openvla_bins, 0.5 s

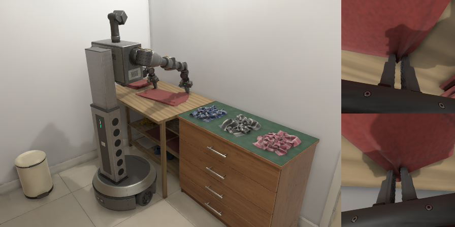R 162 -210 2569, 17 72 67, -89 -17 41, 11. L -151 -268 2710, 23 74 63, -77 -25 58, 11. Base. Camera 1670, -2 -91 -41

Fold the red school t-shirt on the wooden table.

127 127 128 127 128 128 17 132 129 125 127 128 128 2 128 128 128
